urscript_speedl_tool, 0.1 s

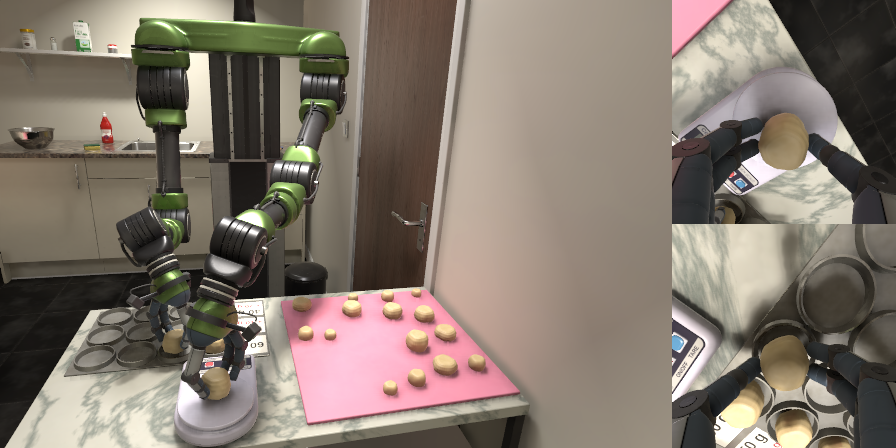R -318 521 763, 0 100 0, -84 0 54, 41, tips 0 -29 145, 12 30 147, -12 29 146. L -181 480 586, 0 100 0, -46 0 -89, 40, tips 0 29 145, 12 -29 147, -12 -29 147. Base. Camera 563, 1 32 95, 100 -4 0

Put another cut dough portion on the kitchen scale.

speedl(in_tool([-0.003, -0.002, 0.016, 0.00, 0.00, 0.00]), a=5) # right
rq_move(178) # right
set_thumb([0.000, 0.000, 0.000]) # right
set_index([0.000, 0.000, 0.000]) # right
set_middle([0.000, 0.000, 0.000]) # right
speedl(in_tool([0.004, 0.002, 0.027, 0.00, 0.00, 0.00]), a=5) # left
rq_move(180) # left
set_thumb([0.000, 0.000, 0.000]) # left
set_index([0.000, 0.000, 0.000]) # left
set_middle([0.000, 0.000, 0.000]) # left
set_base([0.000, 0.000, 0.00])
